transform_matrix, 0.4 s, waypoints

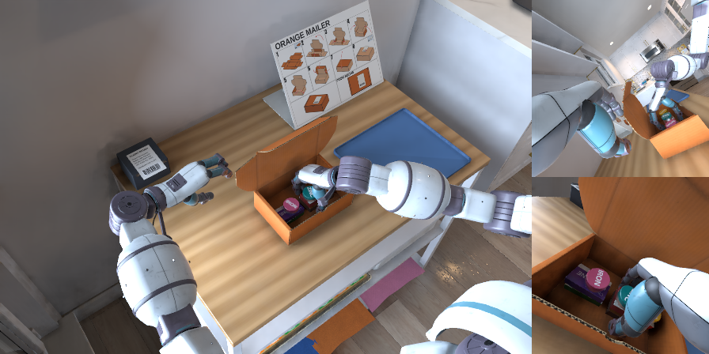R 671 -36 823, 0 1 -100, 100 -1 0, 69, tips 21 14 153, 29 104 155, 6 103 154. L 760 224 1008, 12 -66 -74, -4 74 -67, 55, tips 21 -20 153, 30 -96 155, 6 -95 154. Base. Camera 102 579 1996, 48 -38 -79, -61 -80 1
right matrix: 0.010 1.000 0.005 0.671 1.000 -0.010 0.008 -0.036 0.008 0.005 -1.000 0.823; gripper: 0.069; thumb: 0.021 0.014 0.153; index: 0.029 0.104 0.155; middle: 0.006 0.103 0.154
left matrix: -0.992 -0.044 0.121 0.760 -0.113 0.739 -0.664 0.224 -0.060 -0.672 -0.738 1.008; gripper: 0.055; thumb: 0.021 -0.020 0.153; index: 0.030 -0.096 0.155; middle: 0.006 -0.095 0.154
base: 0.000 0.000 0.000

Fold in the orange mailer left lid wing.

right matrix: 0.009 1.000 -0.009 0.669 1.000 -0.009 0.002 -0.036 0.002 -0.009 -1.000 0.810; gripper: 0.073; thumb: 0.021 0.011 0.153; index: 0.030 0.104 0.155; middle: 0.006 0.105 0.155
left matrix: -0.997 -0.069 0.037 0.800 -0.078 0.895 -0.440 0.229 -0.003 -0.442 -0.897 0.938; thumb: 0.021 -0.021 0.154; middle: 0.006 -0.096 0.154
